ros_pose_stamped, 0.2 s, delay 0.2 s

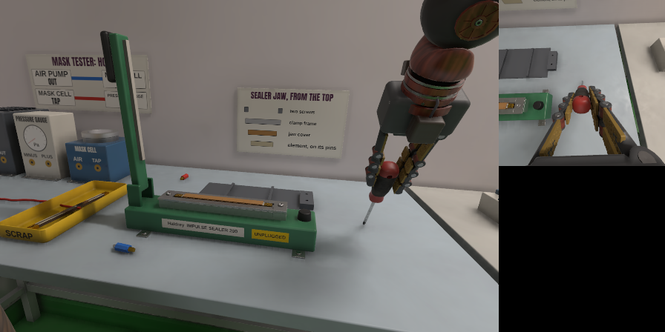R 411 -577 147, 53 -12 -84, -21 -98 1, 31. Base. Camera -34 -313 296, 96 -4 -29, -4 -100 3
pose: {position: {x: 0.4111, y: -0.5771, z: 0.1472}, orientation: {x: 0.954, y: -0.101, z: 0.282, w: 0.033}}
gripper: {position: 0.0310}
base: {forward: 0.0000, left: 0.0000, turn_left: 0.000}

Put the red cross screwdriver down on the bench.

pose: {position: {x: 0.3680, y: -0.5682, z: 0.0926}, orientation: {x: 0.953, y: -0.101, z: 0.285, w: 0.032}}
gripper: {position: 0.0000}
